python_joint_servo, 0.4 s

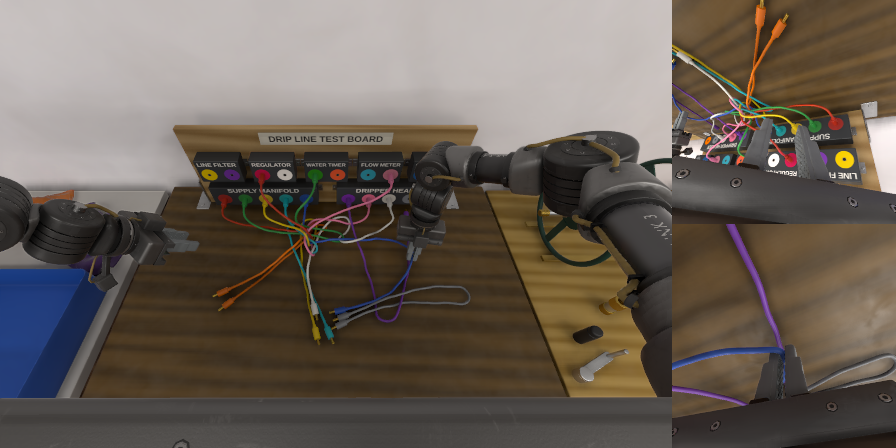R joints 77 20 -112 71 -66 7 -27, 515 -209 32, -20 3 -98, -18 -98 0, 5. L joints 70 74 -86 130 -45 -21 94, 451 317 206, 44 -37 -82, 64 77 0, 28. Torso joints 858. Base. Head 0 54. Camera 123 1 724, 58 0 -81, 0 -100 0
right.servo_j([1.338, 0.344, -1.957, 1.241, -1.158, 0.117, -0.471])
right.gripper.move(0.005)
left.servo_j([1.220, 1.289, -1.508, 2.274, -0.789, -0.358, 1.640])
left.gripper.move(0.028)
torso.move(0.858)
base.move(0.000, 0.000, 0.000)
head.move(-0.001, 0.948)

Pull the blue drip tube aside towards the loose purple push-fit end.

right.servo_j([1.314, 0.333, -1.939, 1.208, -1.156, 0.123, -0.414])
right.gripper.move(0.028)
